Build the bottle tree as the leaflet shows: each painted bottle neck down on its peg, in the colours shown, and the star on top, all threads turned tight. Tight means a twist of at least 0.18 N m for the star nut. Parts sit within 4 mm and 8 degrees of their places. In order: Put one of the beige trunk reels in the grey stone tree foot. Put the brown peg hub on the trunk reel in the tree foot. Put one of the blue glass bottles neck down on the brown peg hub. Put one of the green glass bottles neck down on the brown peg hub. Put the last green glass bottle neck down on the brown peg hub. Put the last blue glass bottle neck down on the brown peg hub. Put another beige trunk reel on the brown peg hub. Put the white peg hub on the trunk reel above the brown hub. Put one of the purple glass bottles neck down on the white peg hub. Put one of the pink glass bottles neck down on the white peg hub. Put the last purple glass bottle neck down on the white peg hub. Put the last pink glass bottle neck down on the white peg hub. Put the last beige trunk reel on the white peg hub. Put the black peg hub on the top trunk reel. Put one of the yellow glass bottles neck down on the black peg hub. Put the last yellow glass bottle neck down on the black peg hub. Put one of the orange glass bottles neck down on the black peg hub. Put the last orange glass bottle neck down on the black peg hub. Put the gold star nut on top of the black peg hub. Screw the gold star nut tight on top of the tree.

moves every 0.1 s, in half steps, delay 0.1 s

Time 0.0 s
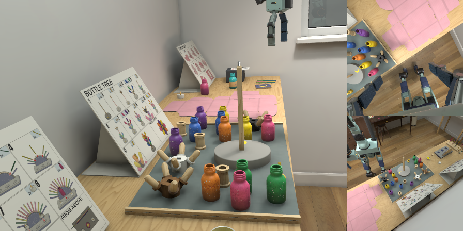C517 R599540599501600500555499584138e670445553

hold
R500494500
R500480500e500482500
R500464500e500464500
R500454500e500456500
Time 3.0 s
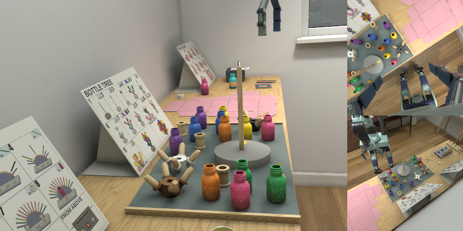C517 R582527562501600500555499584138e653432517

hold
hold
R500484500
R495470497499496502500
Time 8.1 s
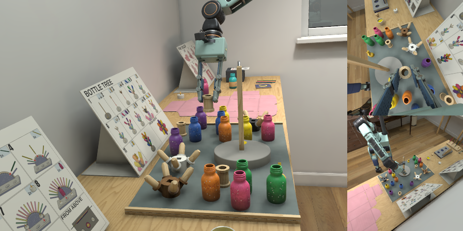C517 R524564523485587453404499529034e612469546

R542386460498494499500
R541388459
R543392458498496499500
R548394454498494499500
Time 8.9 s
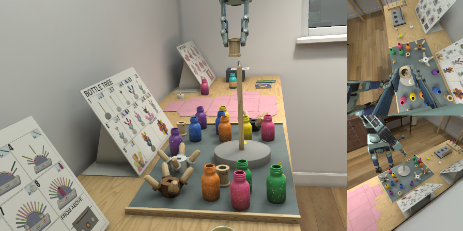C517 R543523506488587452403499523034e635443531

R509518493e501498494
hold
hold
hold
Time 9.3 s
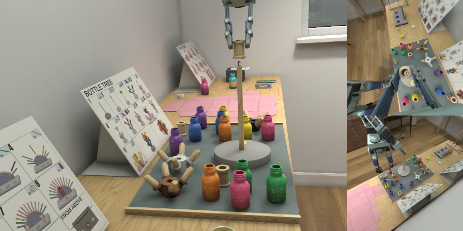C517 R545525504489587452403500523034e637441529

hold
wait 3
R500510500
R497518501
R497522501
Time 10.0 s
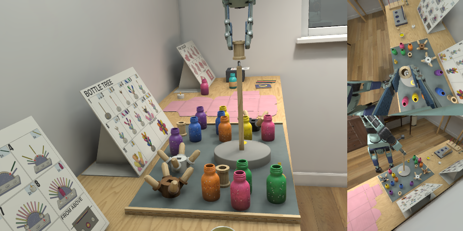C517 R545526504489587452403500523034e637442530

R499522502
R500520500
R502518501
R500516500
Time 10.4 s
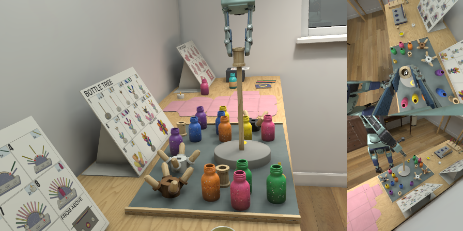C517 R545531505489587451403500522034e635443531

R500512500
R500506500
hold
hold
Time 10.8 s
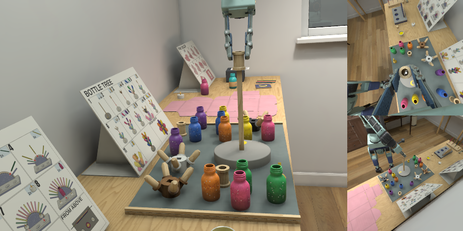C517 R545533505489587452403500523034e635443531

R500514500
R500532500
R500556500
R500572500
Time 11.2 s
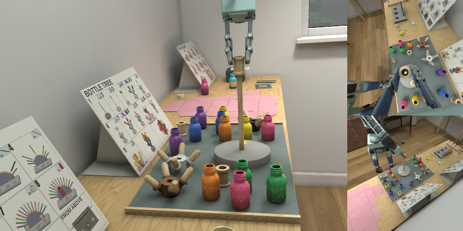C517 R545538505489587451403500522034e634444532

R500582500
R500586500502500501500
R500588500
R499584502
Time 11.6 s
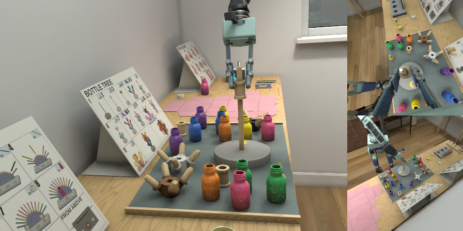C517 R545556504489587451402500522034e628449536

R502584501
R502584501
R502588501
R500586500
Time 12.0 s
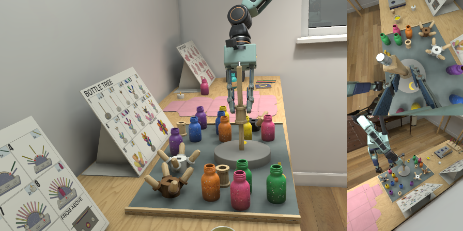C517 R545575505489587452402500522034e621457541

R500578500
R500570500
R501552503
R499532502
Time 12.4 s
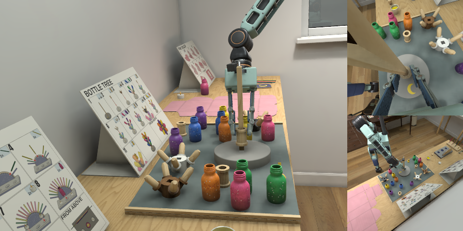C517 R545591504489587451402500522034e614467546

R500514500
hold
R500500500501500498500
hold
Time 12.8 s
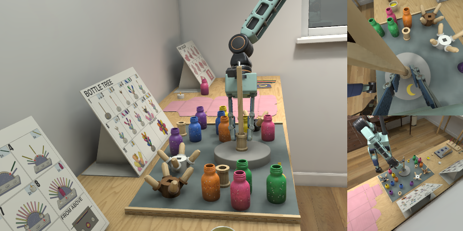C517 R545594505489587452402500522034e613470547

hold
R502500501500500500518
R502498501
hold
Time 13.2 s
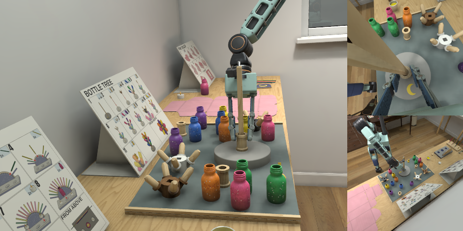C517 R545594505490587452402501522039e612470546

hold
hold
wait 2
R501488510
R499474521502500501500
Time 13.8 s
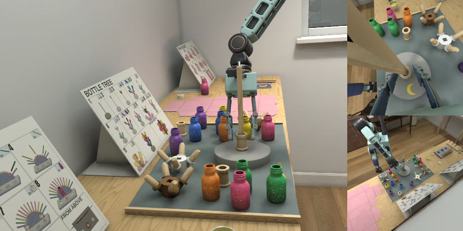C517 R545594505490587452402501522052e613470546

R491460546508496502500
R478456561513494501500
R451464552515498502500
R428478523515502502508
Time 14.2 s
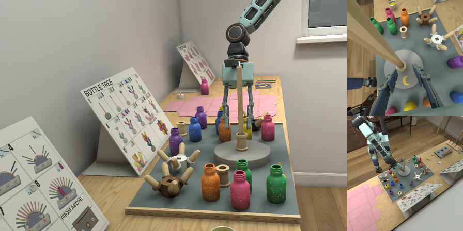C517 R543586514490590457402498520052e616465545

R411484478511508502500e455512446
R407488438506516501517
R411492410502520501500
R421494398500520500508
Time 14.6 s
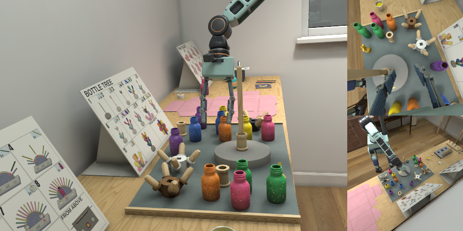C517 R525582511487592464403496525067e607468535

R429496393498520499500
R431496389498520499500
R432502390497520498500
R432506390496520500500
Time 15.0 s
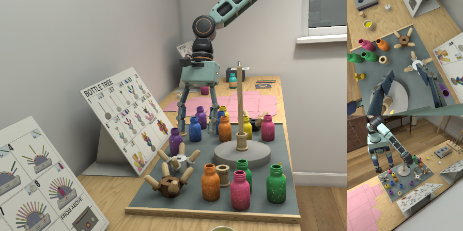C517 R509581489483592466408498539075e597474520

R439522403497516501500
R449536417497512501500
R469542447497508501500
R485534475
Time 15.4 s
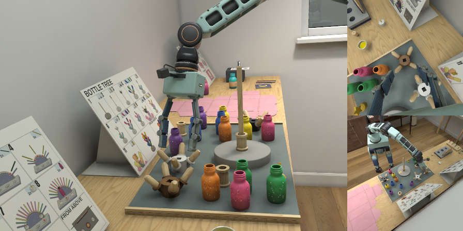C517 R496585467481592466413500550075e589487505

R495518492
hold
hold
R499500502
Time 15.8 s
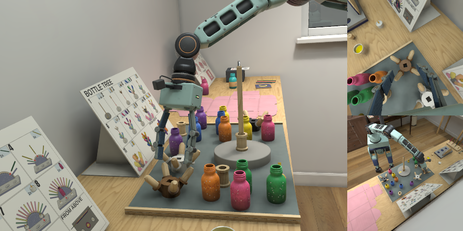C517 R494590464479592466414500551075e588492503

hold
hold
hold
R498514496
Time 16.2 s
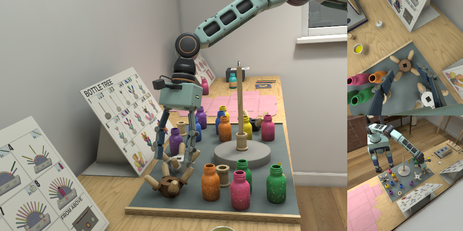C517 R493590464479592466414500551075e588492503

R494528490
R490544482
R486550480
R490544485
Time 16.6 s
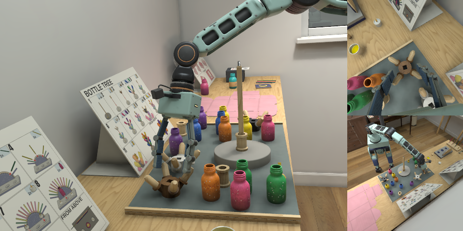C517 R492597462480592466414500551075e586497501

R493526491500500500465
R496512495
R498508496
hold
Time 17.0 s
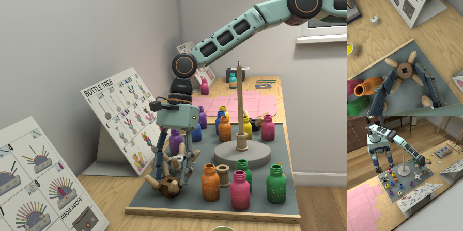C517 R490602460480592466414500551061e585505499

hold
hold
hold
hold
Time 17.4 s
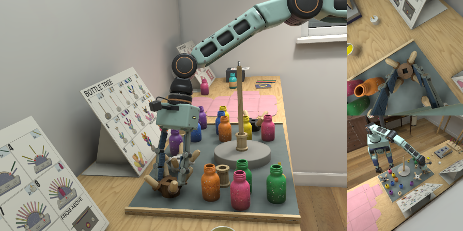C517 R490602459479592465414500551051e585505499

hold
R502490501
R505470503501500498492
R516436512500498500500
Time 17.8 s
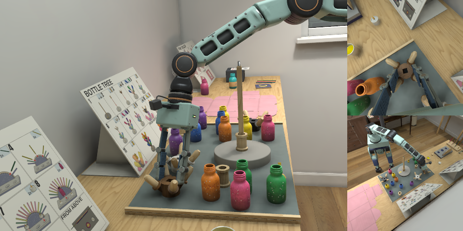C517 R491600460480592466414500551047e585504499

R530410524500496500500
R545398538500494500500
R558396544499490497500
R564396549499488497500e554398539
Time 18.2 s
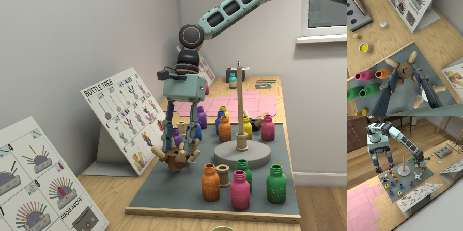C517 R498581466480592465413499548047e590486504

R566400550499488497500
R566400550499488497500
R565402552499488497500
R566404553499488497500
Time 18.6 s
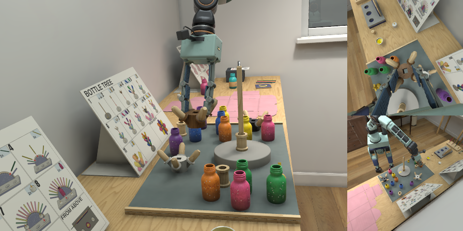C517 R512559477483592463409500541047e603464513

R570402555499488497500
R570404558499488497500
R569406560499488497500
R568412561499488497500
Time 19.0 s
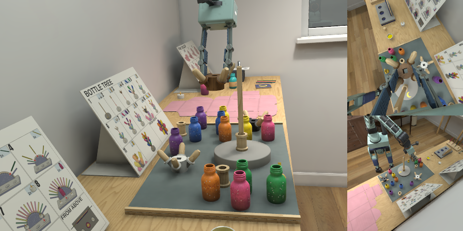C517 R527539489486591462406500534047e618450519

R569420564499486497500
R562438560498486499500
R552458554500488500500
R532492535501492498500
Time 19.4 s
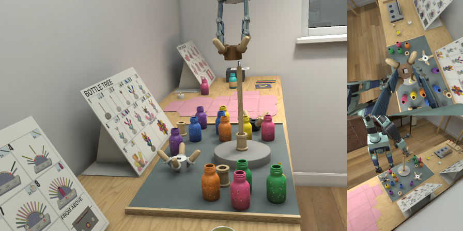C517 R541523502490591461403500525047e633441522

R517514519
R505518508501498498500
hold
hold
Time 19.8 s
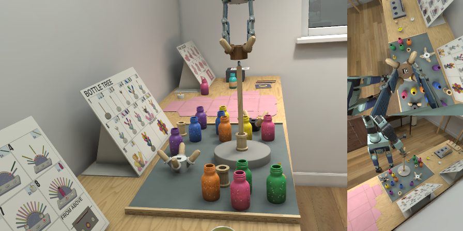C517 R545525506492592461403501523047e635440523

hold
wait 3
R500512500499500502500
R500524500
R500528500
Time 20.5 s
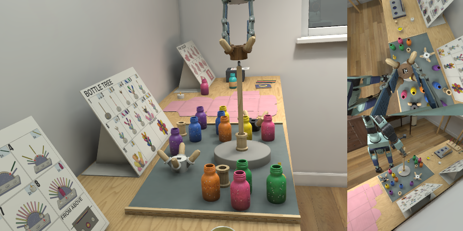C517 R545526506491592461403500523047e635440523

R500524500
R500520500
R502516501
R502510501
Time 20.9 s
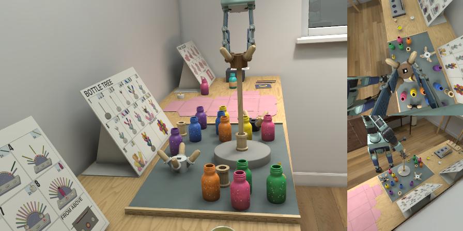C517 R545531506491591461403500523047e634441524

hold
hold
R500512500
R500528500
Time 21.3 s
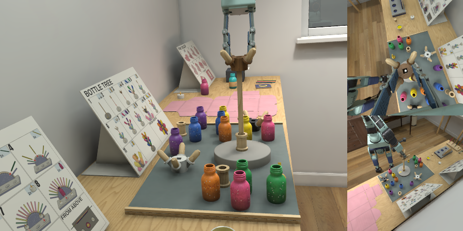C517 R545533506491591461403500523047e634441524

R500550500
R500568500
R500580500
R500582500
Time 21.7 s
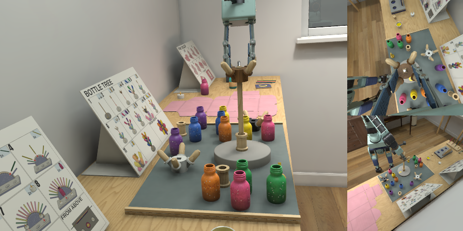C517 R545543506491591461403500522047e631443526

R500582500
R500580500e468526511
R500580500e468528511
R500582500e468532516
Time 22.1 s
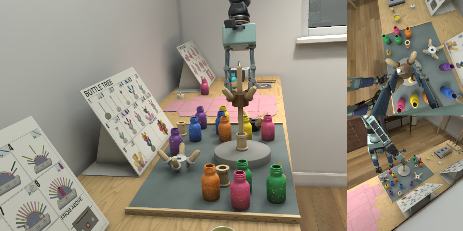C517 R545561506491591460402500522047e624449530

R501576503e469532517
R502566501e473530514
R500544500e481522509
R500528500e488514505
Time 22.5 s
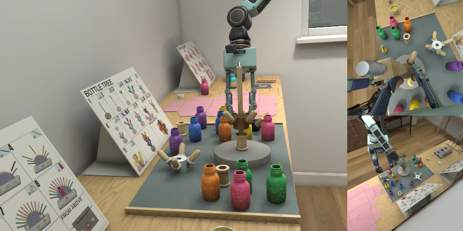C517 R545578506491591460403500522047e617456533

R500512500e495506501
Re497502501
hold
hold
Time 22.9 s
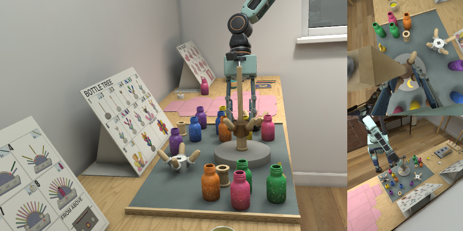C517 R545581506491591461403500522047e616458534

R500498500500500500523
hold
R502498501
hold
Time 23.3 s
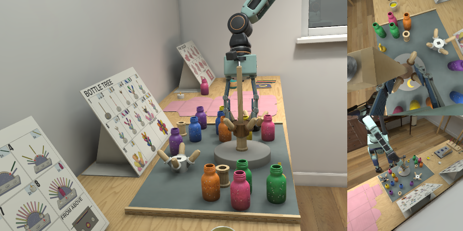C517 R545581506491591461403500522067e616458534

hold
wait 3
R500488504
R500472512499500502500
R499448525498504503500
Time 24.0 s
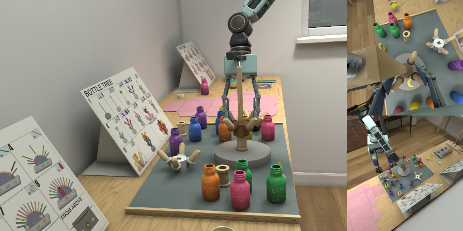C517 R545580506491591461403500522070e616457534

R494434538497512505500
R486448555495524509500
R478472573493534512494
R469500591491542511500
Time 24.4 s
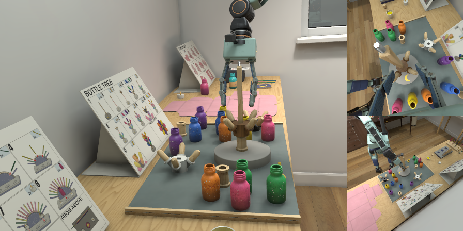C517 R544569514483590460405496532070e624451536

R461518602488550512490
R452526602486554512500
R445528597482554515500
R442532594479552516500e504554572
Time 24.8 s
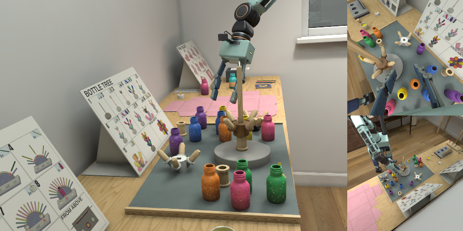C517 R536571535461584463423493563059e628455546

R444540590477548515500e505566575
R450552566480538514500e500574570
R459558538487524511500e494574557
R471548513494512506500
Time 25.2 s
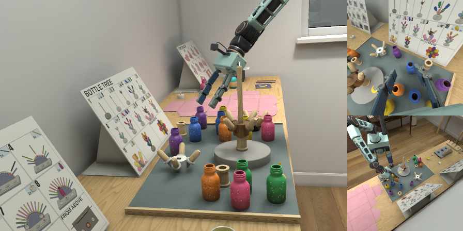C517 R524580553441574467449498586059e628469561

R481534500
R491516495
R498506496500500500500
hold
